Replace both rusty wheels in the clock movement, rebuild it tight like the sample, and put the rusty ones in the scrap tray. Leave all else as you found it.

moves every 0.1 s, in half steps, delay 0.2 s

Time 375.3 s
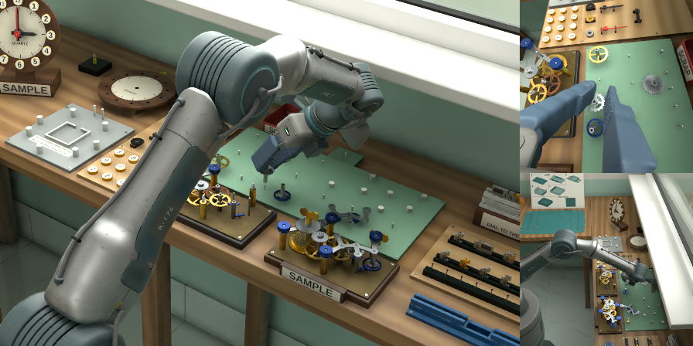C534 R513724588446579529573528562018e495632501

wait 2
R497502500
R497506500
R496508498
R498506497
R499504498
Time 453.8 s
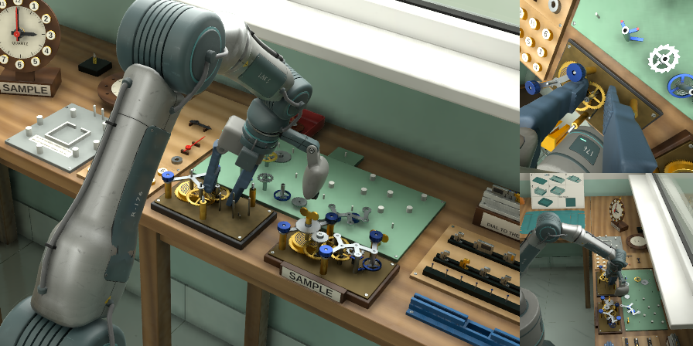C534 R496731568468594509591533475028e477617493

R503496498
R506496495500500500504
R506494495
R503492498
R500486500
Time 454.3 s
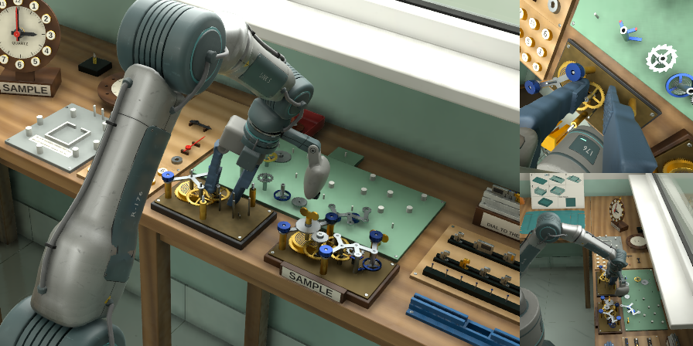C534 R497731568468594509591533475032e477617493

R499482498
R499476498
R499474498
R499472498
R499472498502498499500
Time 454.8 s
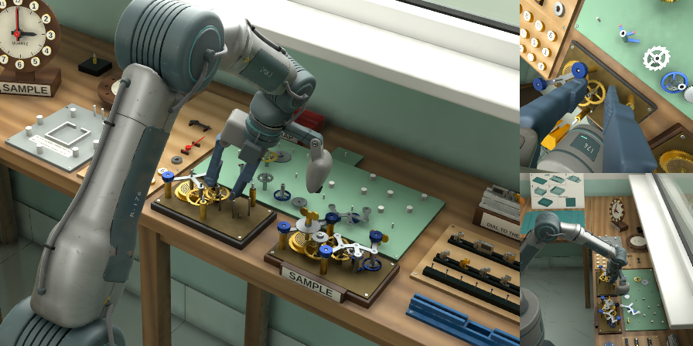C534 R497727568468594509591533475032e477616492

R498478501504484495500
R500486503507468490505
R502490506509454486500
R504488509511444482500
R505490514513434480500
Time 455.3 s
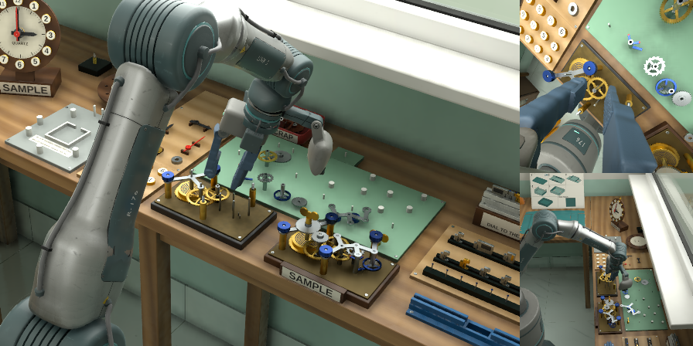C534 R497722569471596507595529491037e475614490

R505492516512430479500
R505494516509428478500
R506494515506428481500
R508494517504428482500
R508494517504428482500
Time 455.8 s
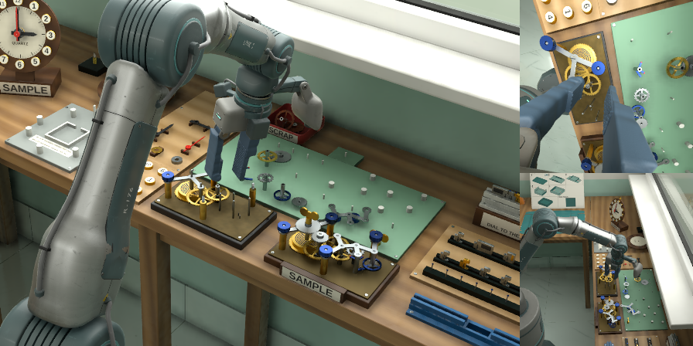C534 R499720573487599503581509559037e471615493

R505496516500428483500
R508494517497428482500
R508496517495428484500
R508496517494428485500
R506496518491428484500
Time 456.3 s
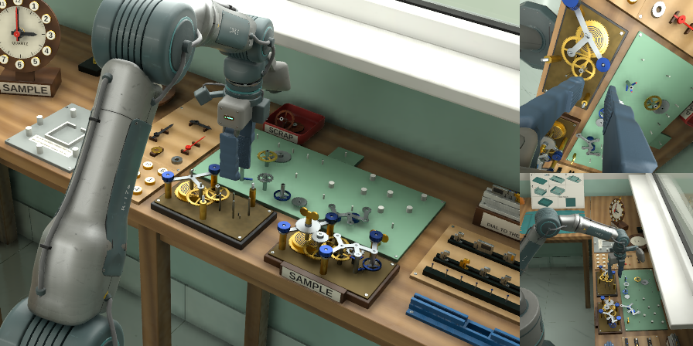C534 R502719578503600498526501597037e468617497

R506494518489428486500
R506494515486428485500
R508496517485428486500
R508496517482428489500
R508496517479428488500
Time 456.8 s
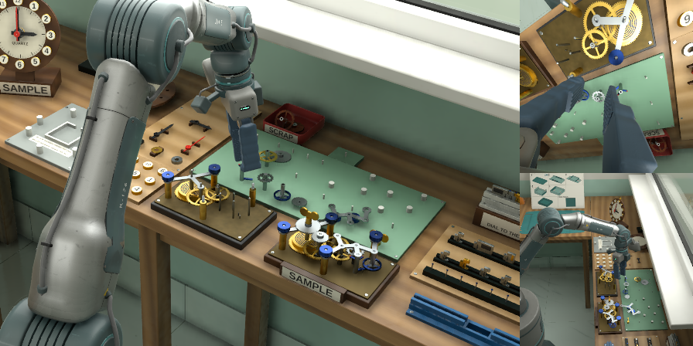C534 R503719583517598494466511593037e466619501

R506498515479430488500
R506500515477434490500
R505502514477440490500
R505504514478450491500
R507508522484464495500
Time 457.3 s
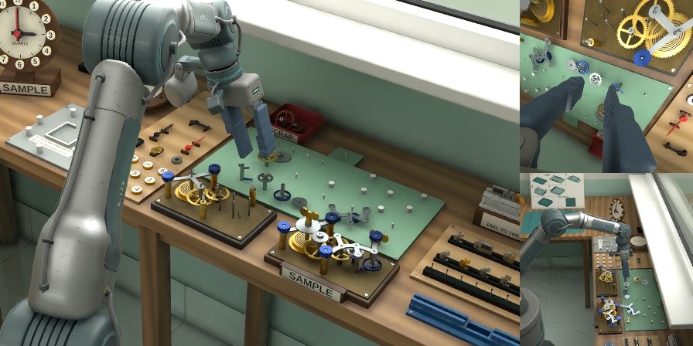C534 R505719588531594491419532550037e464623506

R511516534490476497500
R513526548496488498500
R514530552
R512526546
R509518536
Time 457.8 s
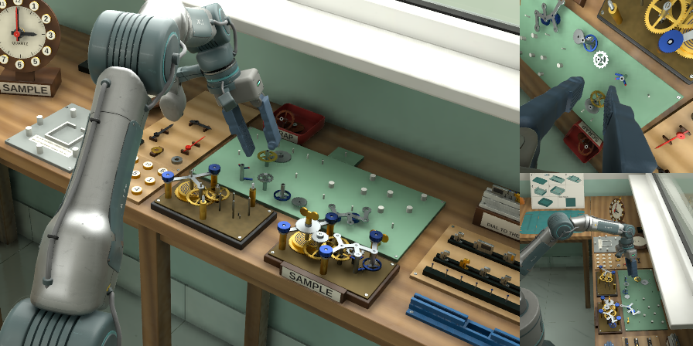C534 R508724597538592489411539524037e463631514

R505506516
hold
R500496497
hold
hold
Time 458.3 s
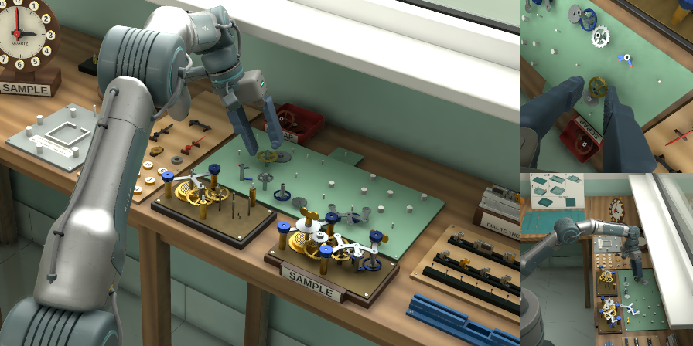C534 R509727603538592489411539524037e465640521

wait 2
R499502498
R499508498
R499514498
R500518497
R500516497
R502510499
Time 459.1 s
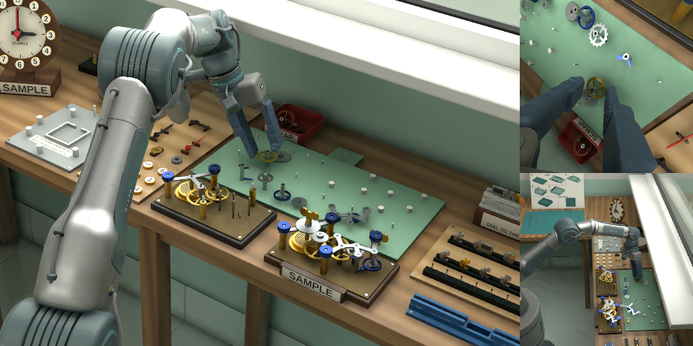C534 R509730604538592489411539524037e465640521

R508504497
R515500494
hold
hold
hold
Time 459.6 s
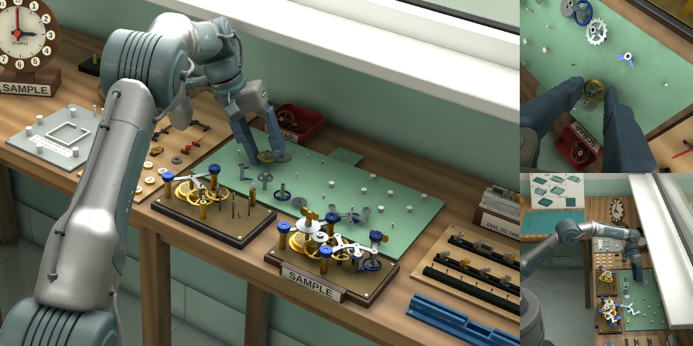C534 R511733603538592489411539524037e466641522

R499498498500500500479
hold
hold
hold
R500496497
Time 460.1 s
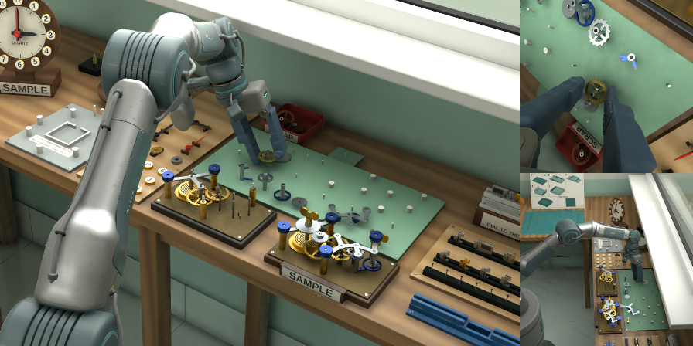C534 R511733603538592489411539524023e466642522

hold
R500496497500500500492
hold
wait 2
R499492498
R499484498
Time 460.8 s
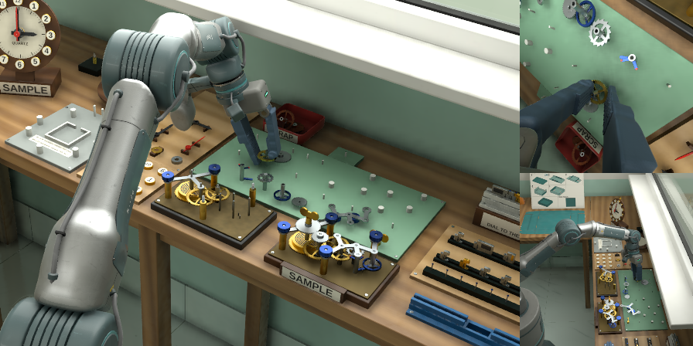C534 R512733603538592489411539524022e466641522

R500476497
R499474496500498500500
R496472488499484506500
R490472477496466511500
R487472462496450515500
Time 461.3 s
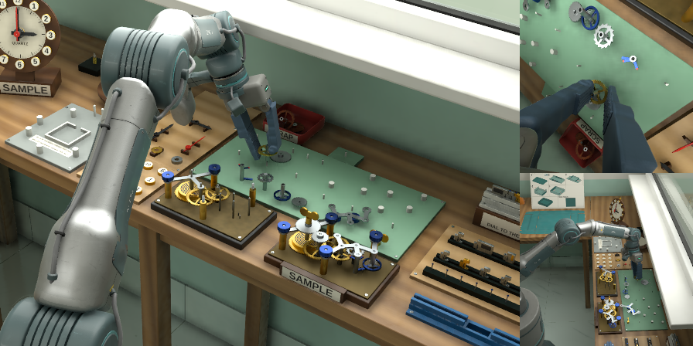C534 R511728603537592490411539522022e466638520

R481474452496438518500
R477476442496430518500
R474478439496424515500
R473480438501422512500
R475482436503422510500
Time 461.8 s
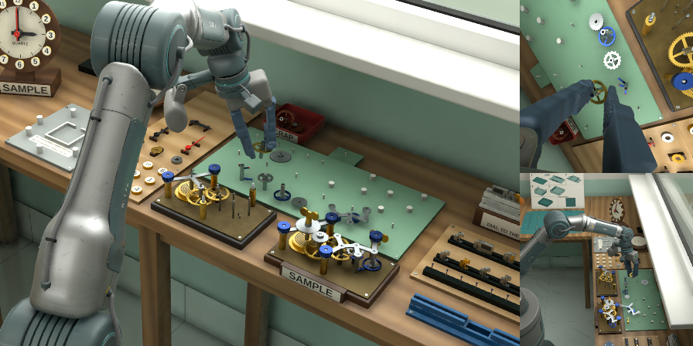C534 R507722593527596502406527477022e466623506

R474486435505420506500
R474492435508420504500
R472494433510420500500
R474496435512422499500
R476496438514426495500
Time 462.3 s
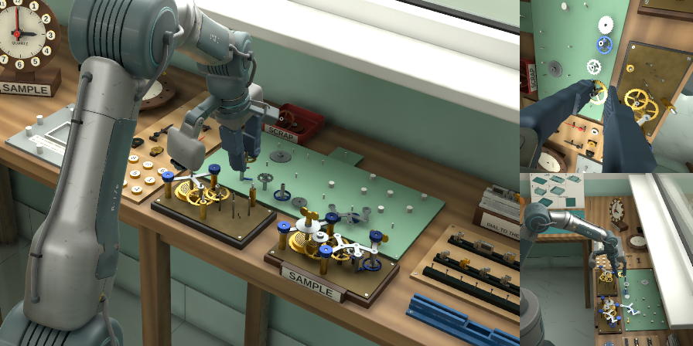C534 R500719574509597523451524416022e463606481

R477498442515432494500
R478496451515442494500
R484496462511456494500
R492498479505474496500
hold
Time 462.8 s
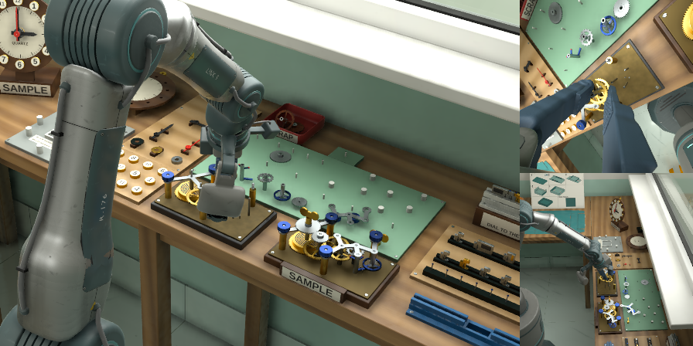C534 R494718560495593537508538408022e461601467

hold
hold
hold
R499496498502500499500
hold
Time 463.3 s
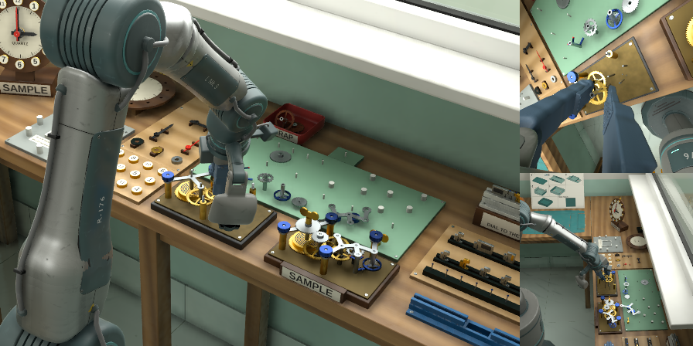C534 R493719558493592538515538409022e461601467

hold
hold
R498500501508500501500
R497500502515500504500
R498500501511500502500
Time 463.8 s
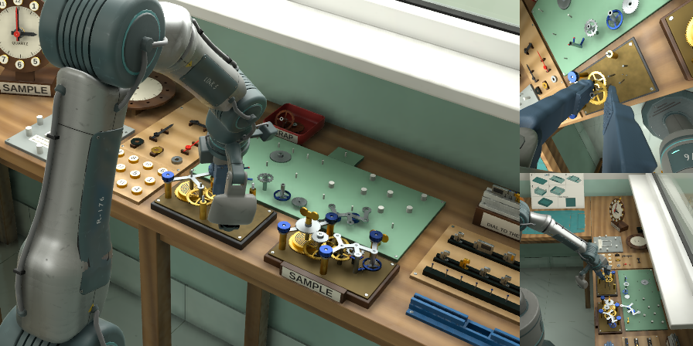C534 R493718558493592539515540409022e461601466

hold
hold
R499496498
hold
hold
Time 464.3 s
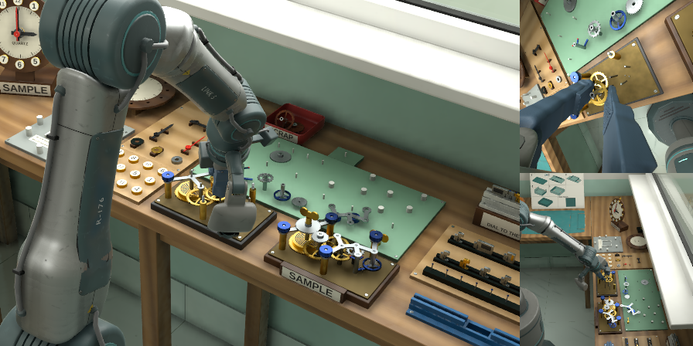C534 R493719559493589545515545412022e461601465

hold
R499504498
R499508498
R499508498
R499506498
R499506498
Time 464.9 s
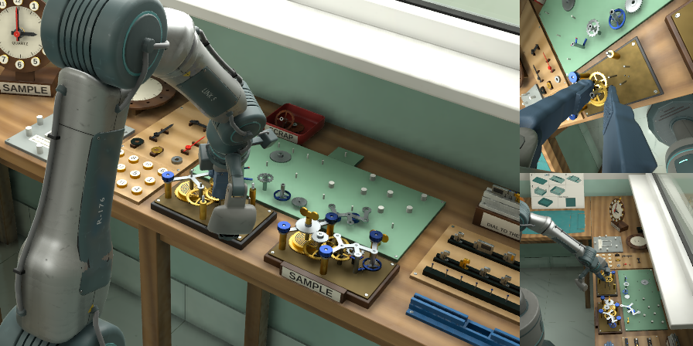C534 R493720559492589545515545412022e462601466

R499508498
hold
hold
R502502499
R502496499
hold
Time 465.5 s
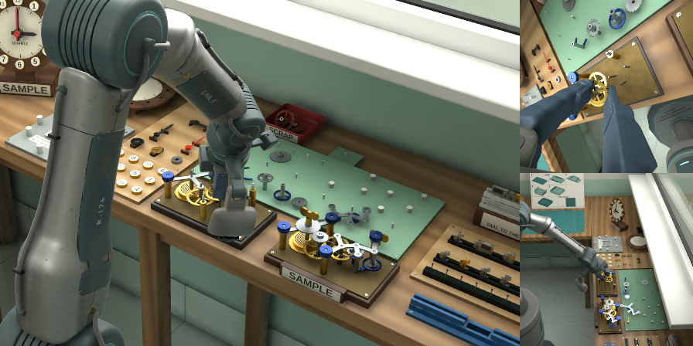C534 R493720559492589545515546412022e462601466

hold
R499500498
R499504498
R499506498
R499508498
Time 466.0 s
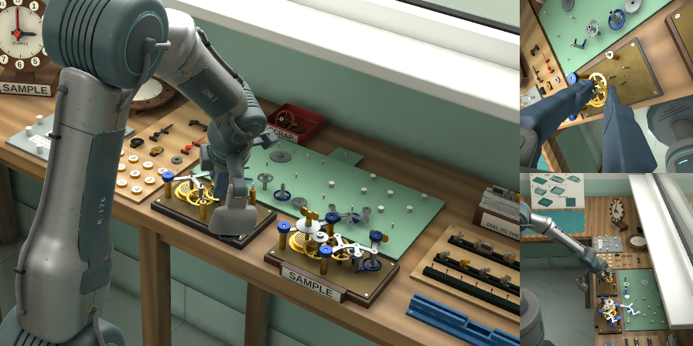C534 R493720559493589545515545412022e462601466

hold
hold
R496502498
R495496496
hold
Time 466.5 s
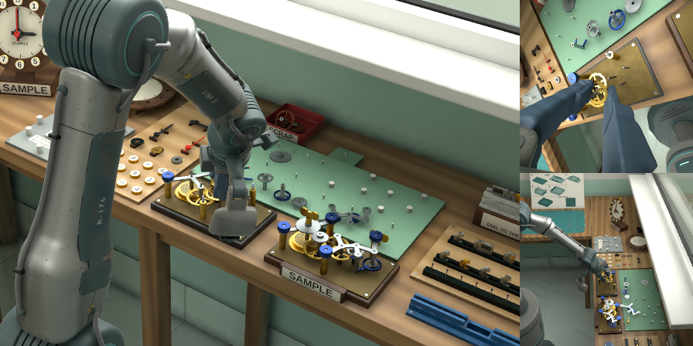C534 R493720559493589546515546413022e462601467

R496496498
R497500500
R499504498
R499506498501500502500
R499508498
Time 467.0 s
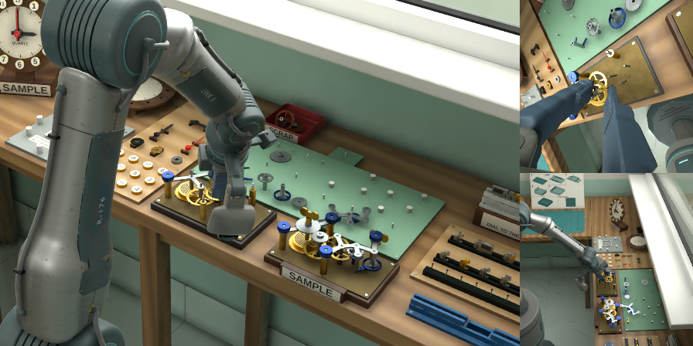C534 R493720559493589545515545412022e462601466

hold
hold
R499502498
R500496500
hold
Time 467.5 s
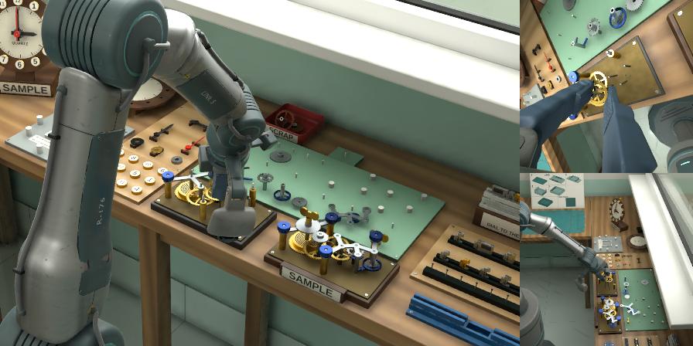C534 R493720559492589546515547413022e462601466

R500496500
R500500497
R500504497
R499506498
R499508498
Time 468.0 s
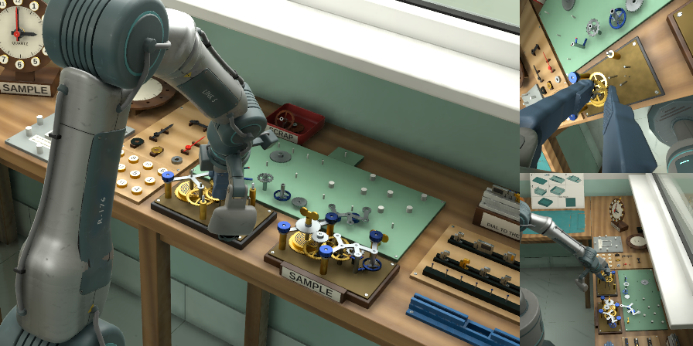C534 R493720559492589545515546412022e462601467

hold
hold
R499502496
R500496493
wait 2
R499500498
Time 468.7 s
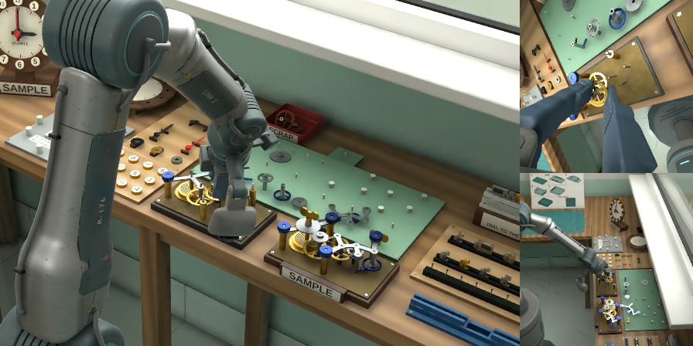C534 R493720558492589545515546412022e462601466

R499504498
R499506498
R500506500
R500506500
hold
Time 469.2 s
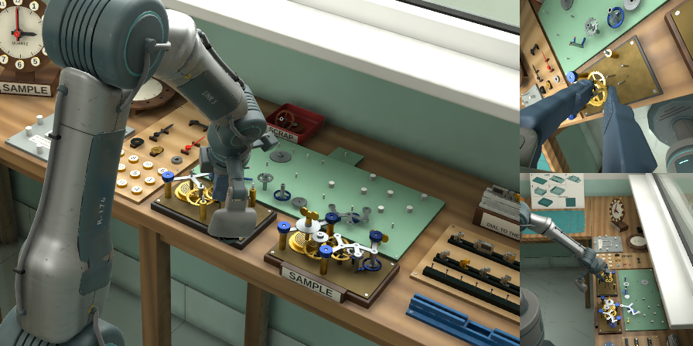C534 R493721558492589545514546412022e462601466

hold
hold
R500504503
R500510503
R500518503
R500524503
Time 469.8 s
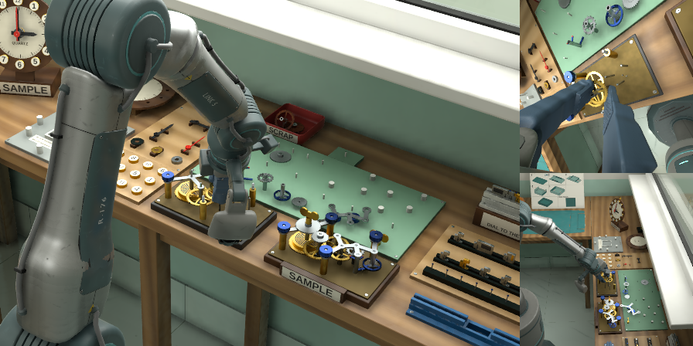C534 R493722558492589545515546412022e463601467

R501532502
R500530500
R500520500
R500512500
hold
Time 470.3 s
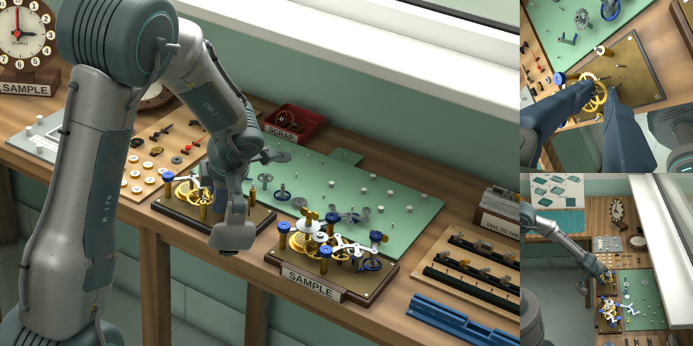C534 R493729558492589545515546412022e465603472

R500500500
hold
hold
R500498500500500500510
hold
hold
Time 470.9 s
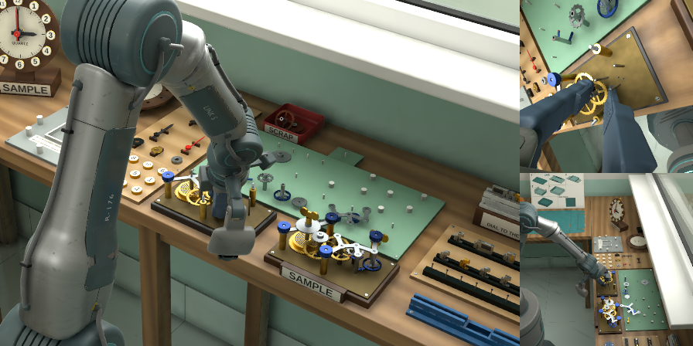C534 R493730559492589545515546412022e465603472

hold
hold
R499496506502502499495
hold
hold
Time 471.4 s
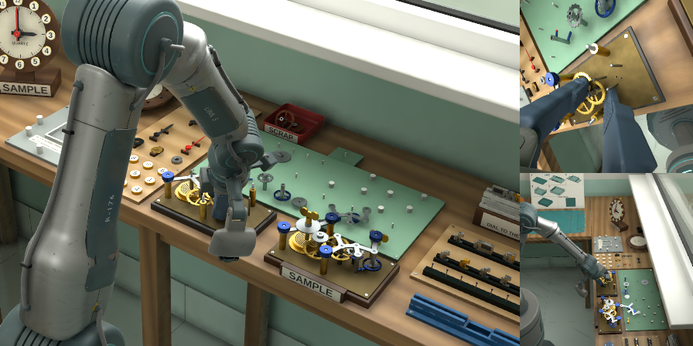C534 R493731558492589545514546412029e466603472

hold
hold
R498498494500506503500
R498498491499512506504
R499498488499510506500
R500496490500504503507
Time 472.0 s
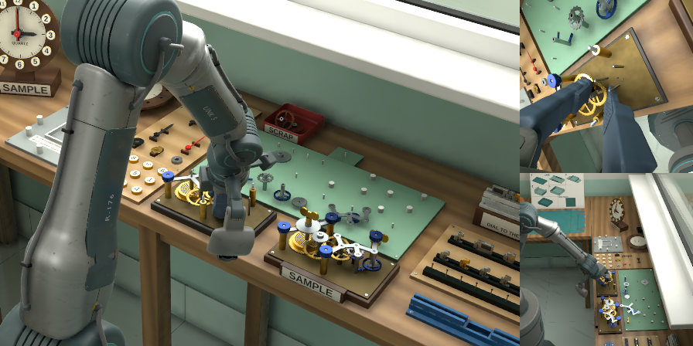C534 R493730558493589545512546412025e465603472

R500494490500500500500
R499490496
R499486498
R500480500
R499474498
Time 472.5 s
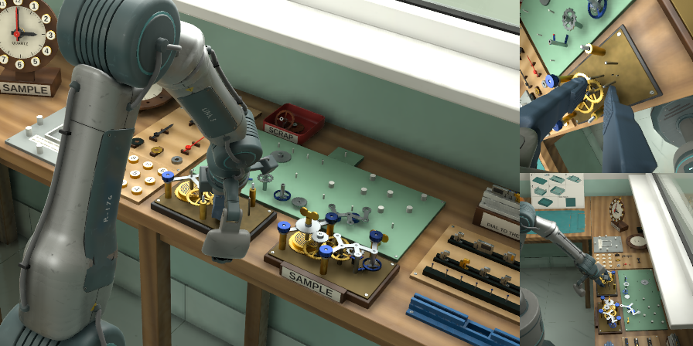C534 R493730557493589545508546411032e465603471

R499468498
R499466498
R500468500498500501500
R511468504491504502500
R528470507484506502500
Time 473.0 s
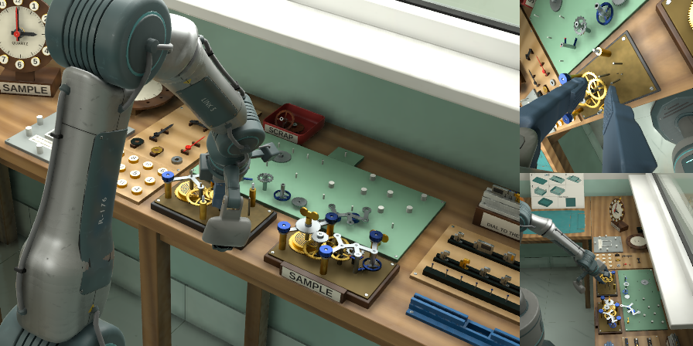C534 R493722557492589545507546411032e462601466

R550478513477510502500
R569486518471514504500
R582494523465518504500
R591502524463520500500
R588512524462520499500
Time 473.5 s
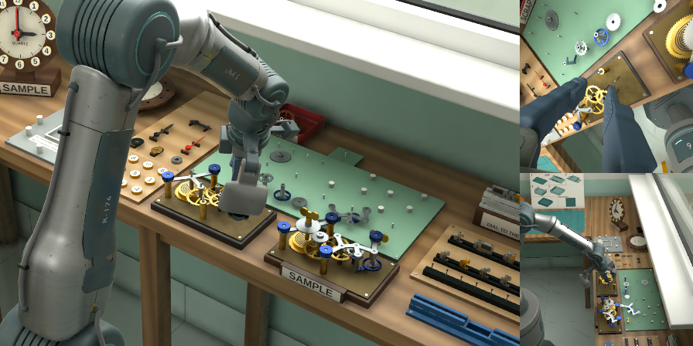C534 R506717560493596527498527404032e469605476

R581524522463518498500
R564540515468516497500
R544548509475514496500
R528542507480510497500
R516532505485508496500
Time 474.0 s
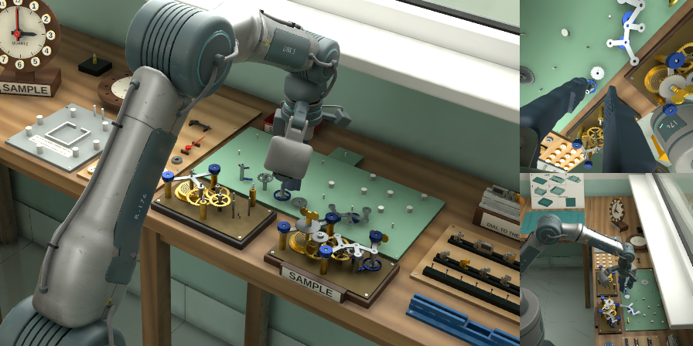C534 R525722566495600497483496402032e481619494

R507516502
hold
R498496497
hold
hold
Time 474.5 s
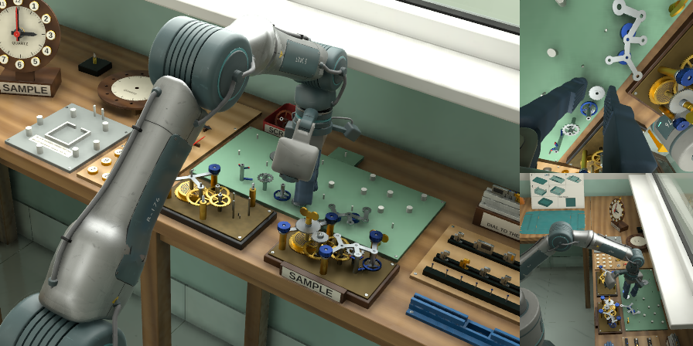C534 R530730567496599485477485404032e486628502

hold
hold
R499508498
R498518497
R498518497
R498510497
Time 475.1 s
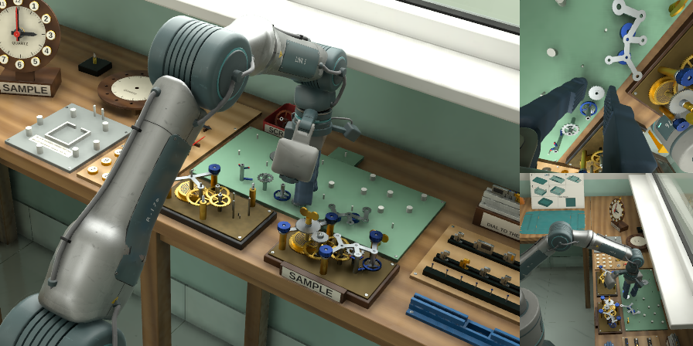C534 R530730567497599486477485404032e486628502

R499508498500500500500
R497508500
R498504501
R497502500500500500490
hold
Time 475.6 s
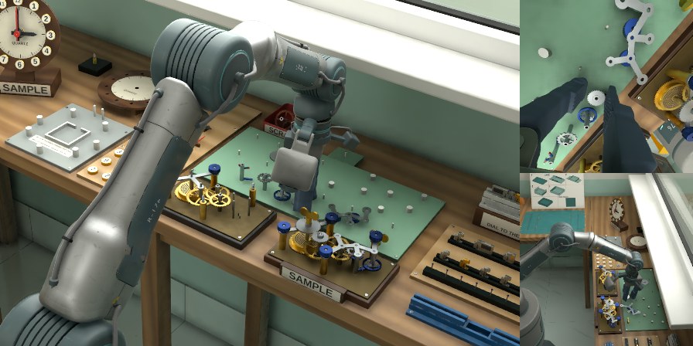C534 R530734567496599486477485404032e486629503

hold
hold
R498500497
R498500497500500500496
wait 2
R498496497
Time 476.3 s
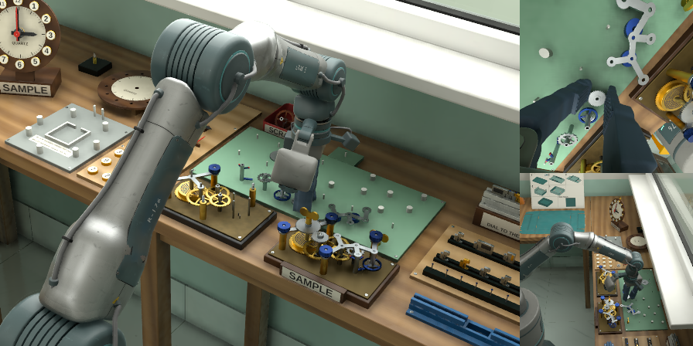C534 R530735567496599486477486404025e486629503

R498490497
R499484498
R499480498
R499482498
R497486500
R497492500
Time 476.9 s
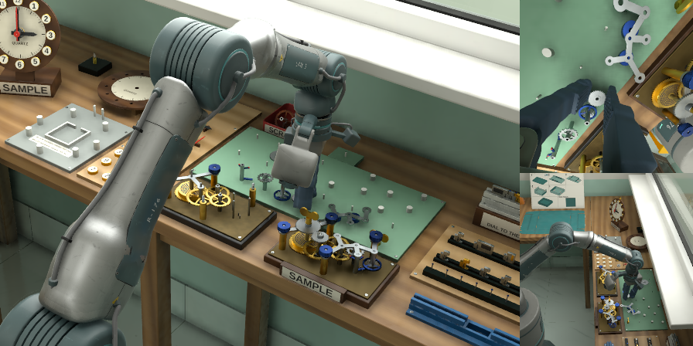C534 R530732567496599486477485404025e486628502

hold
hold
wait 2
R504490499498498487500
R511482502497496472500
R519480506494494459500
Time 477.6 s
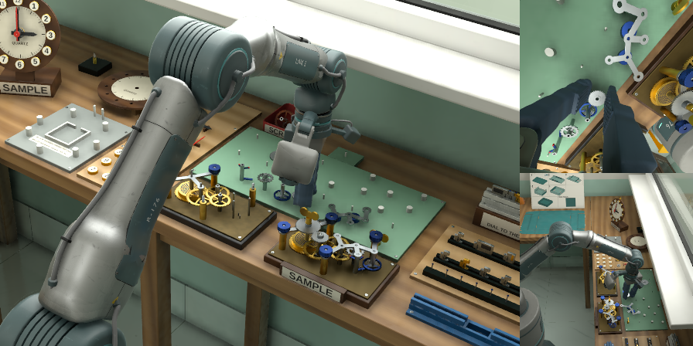C534 R531731567500599485477485404025e485627502

R530486507493492450500
R540488513491490442500
R544490515490488437500
R542490516490490440500
R538490514491492444500
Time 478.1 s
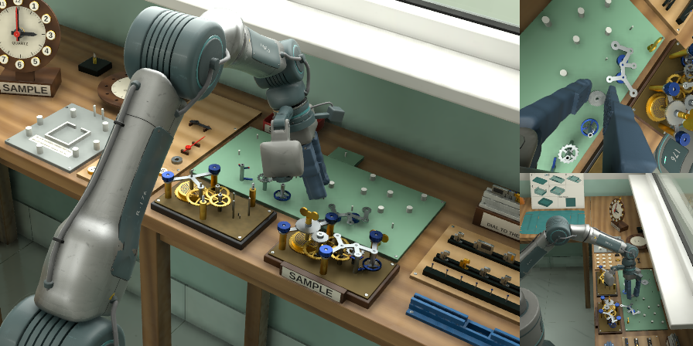C534 R540727569545587481479489403025e476626505

R530492510491492454500
R523494508492494463500
R514494505497496480500
hold
hold
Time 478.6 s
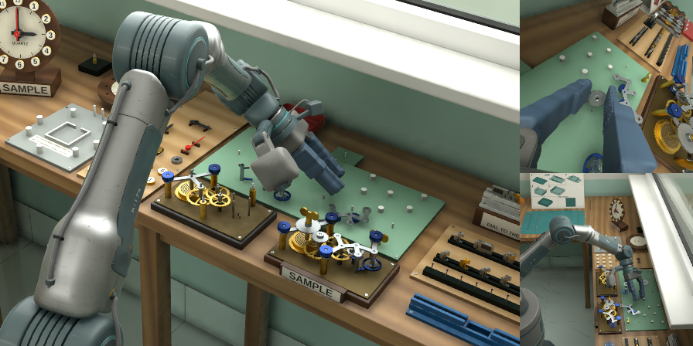C534 R547726573574564479481490402025e472630511

hold
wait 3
R498506497499500498500
R498514497
R499516498
R499512498
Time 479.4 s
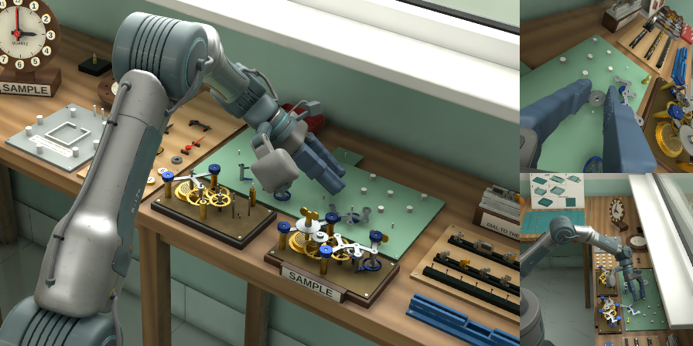C534 R547727572574564479481490402025e472631512

R499508498
R496506498
R494502499
R493498500
R493496500
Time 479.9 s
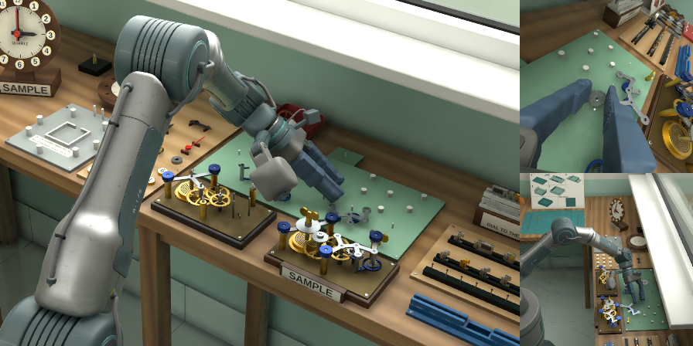C534 R547730572574564479481490402025e472632513

R493496498
R493496498
R492496499
R490496500
R490496500
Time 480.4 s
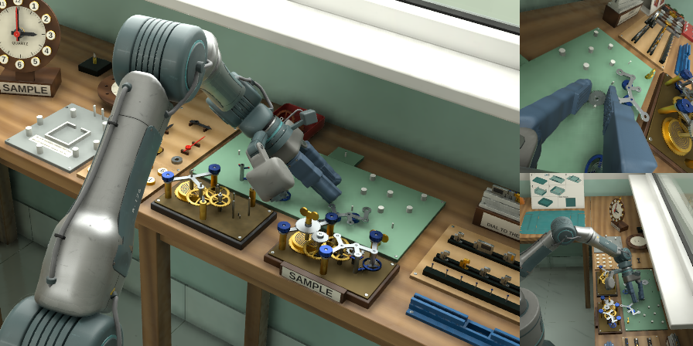C534 R545730572575563479481490402025e472632513

R490498500
R492498499
R492498499
R492498499
R492498499
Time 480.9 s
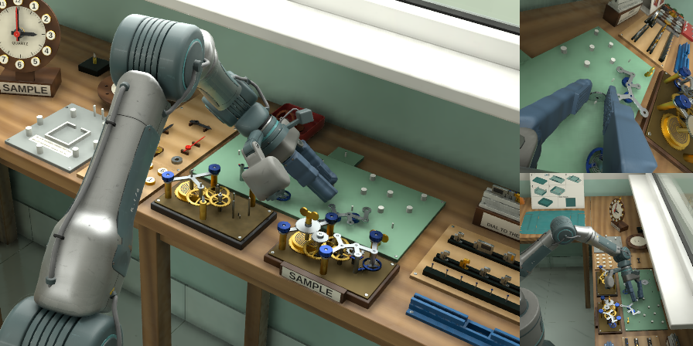C534 R544730573574563479481490402025e471632513

R492498499
R492500499
R492500499501500502500
R494500499502500509500
R496500498500500517500
